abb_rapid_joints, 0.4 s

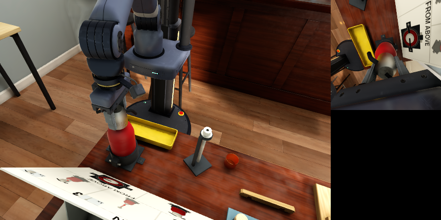R joints -16 47 59 0 73 103, 600 158 190, 1 1 -100, 100 6 1, 49. Torso joints 510. Camera 894 397 590, -67 -23 -71, -36 93 4
MoveAbsJ [-16.1,46.8,59.4,0.4,73.3,102.7], vmax, fine, tool0;
g_MoveTo 49.1;
Set_torso [509.5];

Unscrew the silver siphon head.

MoveAbsJ [-16.1,46.7,59.4,0.2,73.1,52.8], vmax, fine, tool0;
g_MoveTo 39.1;
